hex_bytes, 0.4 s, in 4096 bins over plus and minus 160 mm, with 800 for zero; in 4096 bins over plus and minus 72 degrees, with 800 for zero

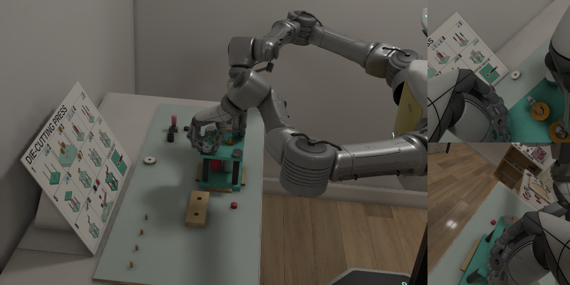R 120 819 1455, 1 100 0, -14 0 -99, 22, tips 16 33 134, 26 72 136, 7 71 135, -11 44 71. L 26 818 1344, 1 100 -1, 97 -1 -24, 22, tips 15 -31 134, 26 -69 136, 7 -70 135, -11 -43 72. Base. Camera 958, 3 51 86, 100 -5 0

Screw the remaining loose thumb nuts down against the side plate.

81780D7F7802804CCFF338098A27C47F47AE7E78017A97D88008017C17EF8048037FE7FACD6F3F80B75C7D57EC85B7E88008597E88007FF7C9800800800
